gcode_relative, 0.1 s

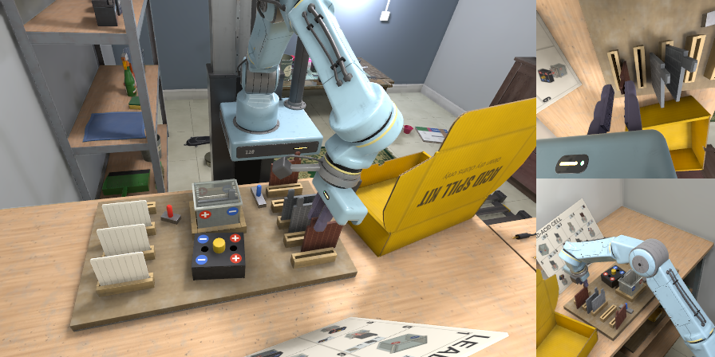R 665 -37 125, 2 -21 -98, -100 -4 -1, 17. Camera 1003 -245 513, -74 24 -63, 25 97 8

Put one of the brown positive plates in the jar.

G4 P0
